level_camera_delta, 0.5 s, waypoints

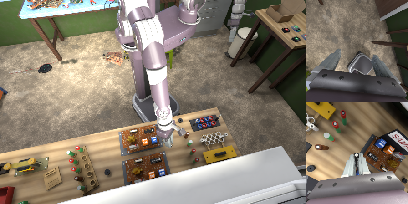R 73 741 211, 18 91 -38, -52 -24 -82, 14. L 547 680 933, 13 95 -27, -45 -18 -87, 94. Base. Camera 852, -1 86 51, 100 1 0

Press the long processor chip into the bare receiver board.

R425512573518433497486 L500500500500500500500 B500500500
